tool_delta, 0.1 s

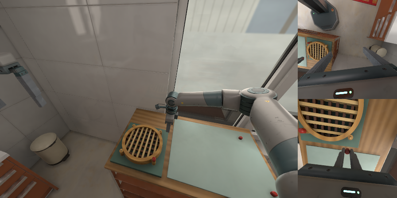R 136 621 492, 0 100 0, 27 0 96, 21. L -453 241 301, 0 100 0, -100 0 -7, 128. Base. Camera 741, 0 59 81, 100 0 0

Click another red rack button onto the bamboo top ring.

R539506509500501500479 L500500500 B500500500
